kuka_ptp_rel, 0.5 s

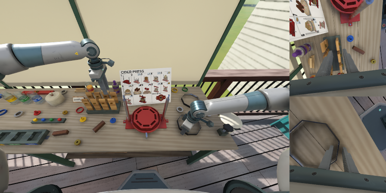R joints 88 54 -123 129 65 -65 37, 422 -279 16, 0 0 -100, -70 71 0, 30. L joints 102 43 -101 104 -82 86 -31, 604 239 243, 0 0 -100, -100 -1 0, 34. Torso joints 743. Base. Head -1 46. Camera 136 -2 669, 69 -1 -72, -2 -100 0

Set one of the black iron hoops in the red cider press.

R: PTP_REL {A1 0.34, A2 0.14, A3 0.09, A4 0.12, A5 0.46, A6 -0.16, A7 -0.25}
R: GRIP(0.0)
